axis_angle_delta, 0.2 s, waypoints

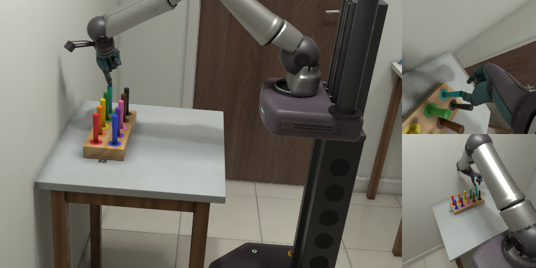R 647 -160 152, -23 -9 -97, 26 -97 2, 13, tips 15 27 125, 15 67 125, 7 43 70, -10 41 62, -22 40 56. Base. Camera 344 1515 790, -1 -90 -44, -100 -3 8

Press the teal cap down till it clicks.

position: 0.1 -0.1 -1.1; gripper: 1.3; thumb: 0.0 0.0 0.0; index: 0.0 0.0 0.0; middle: 0.0 0.0 0.2; ring: 0.0 0.0 0.2; little: 0.1 -0.2 0.2
base: 0.0 0.0 0.0
